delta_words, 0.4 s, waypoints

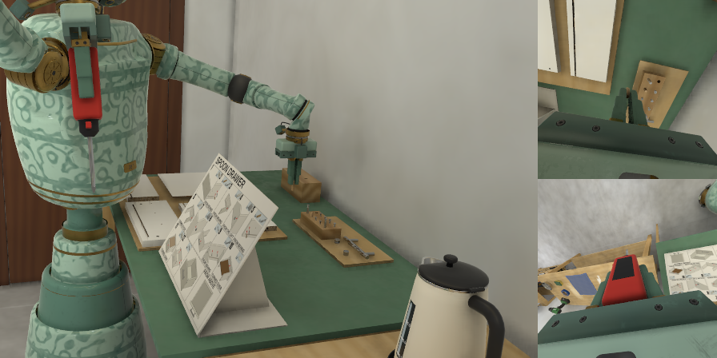R -268 150 916, 16 96 -25, -25 28 93, 42. L 105 495 1688, 0 100 1, 94 0 34, 6. Base. Camera 644, 2 28 96, 100 -7 0

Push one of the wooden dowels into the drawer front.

R up 1 tipaway 0 close 10 L left 134 down 31 near 57 cw 8 close 6
